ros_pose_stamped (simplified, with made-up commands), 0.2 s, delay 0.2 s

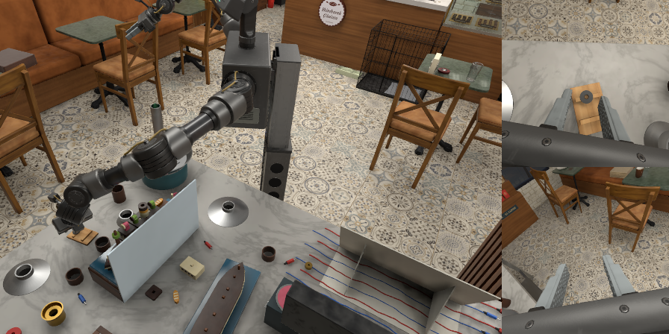R 574 -196 470, 79 20 -58, 25 -97 0, 50. L 621 563 69, 40 -39 -83, -70 -71 0, 39. Base. Camera 36 1354 1036, -2 -77 -64, -100 -2 5
right_pose: {position: {x: 0.5743, y: -0.1961, z: 0.4700}, orientation: {x: -0.881, y: -0.113, z: -0.456, w: 0.057}}
right_gripper: {position: 0.0502}
left_pose: {position: {x: 0.6209, y: 0.5632, z: 0.0694}, orientation: {x: 0.885, y: -0.362, z: 0.271, w: 0.111}}
left_gripper: {position: 0.0394}
base: {forward: 0.0000, left: 0.0000, turn_left: 0.000}

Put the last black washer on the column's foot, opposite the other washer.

right_pose: {position: {x: 0.5742, y: -0.1963, z: 0.4700}, orientation: {x: -0.881, y: -0.113, z: -0.456, w: 0.057}}
left_pose: {position: {x: 0.6229, y: 0.5601, z: 0.0617}, orientation: {x: 0.885, y: -0.362, z: 0.271, w: 0.111}}
